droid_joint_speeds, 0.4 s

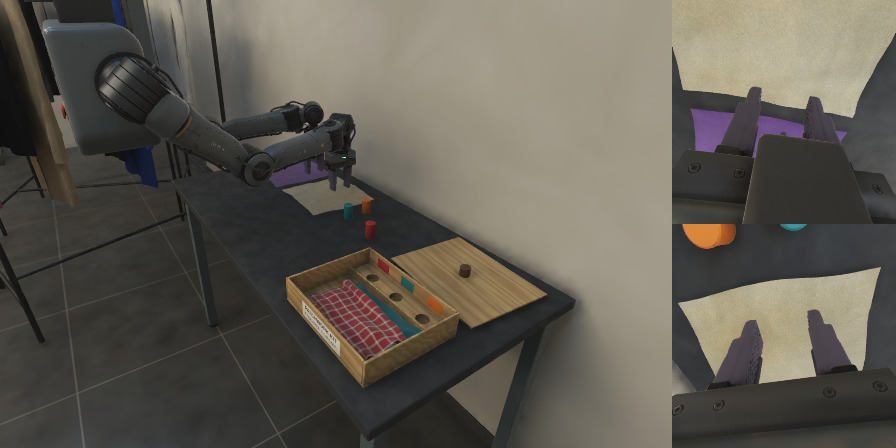R joints 42 -11 -4 57 -24 -102 -56, 630 -90 840, 0 0 -100, -100 0 0, 46. L joints 41 -10 -8 59 -10 -102 -67, 630 90 840, 0 0 -100, -100 0 0, 44. Torso joints 393. Base. Camera -76 -1174 1402, 47 74 -48, 84 -53 1

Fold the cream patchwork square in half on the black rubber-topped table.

[0.06, 0.04, -0.11, -0.31, 0.04, 0.28, 0.00, 0.51, 0.01, 0.04, -0.01, -0.22, 0.00, 0.22, 0.01, 0.53, 0.000, 0.000, 0.000, 0.000]
